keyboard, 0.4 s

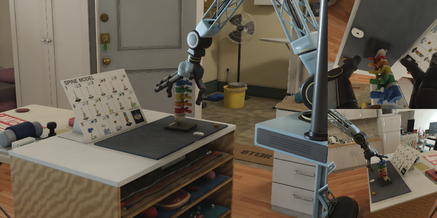R 90 458 2111, -23 95 21, -97 -25 6, 109, tips 0 -71 176, 30 125 157, 0 62 178, -30 125 157. Base. Camera 638, 0 24 97, 100 0 0

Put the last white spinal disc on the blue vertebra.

> d36 f40 s23 i5 q30 l8 x29 thumb 0 10 0 middle 0 -14 -5
